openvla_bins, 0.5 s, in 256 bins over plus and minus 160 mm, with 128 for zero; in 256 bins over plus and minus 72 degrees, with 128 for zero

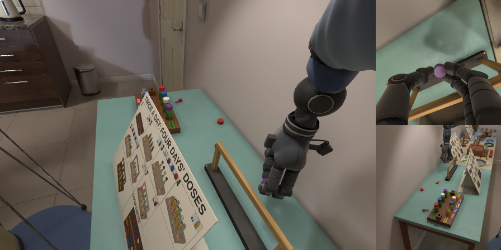R 217 151 494, -7 78 63, -21 60 -77, 18, tips 0 -20 176, 15 22 178, -15 20 177. Camera 543, 6 -78 -62

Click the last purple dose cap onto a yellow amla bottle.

80 51 155 128 133 132 7 128 128 128 128 128 128 128 128 128
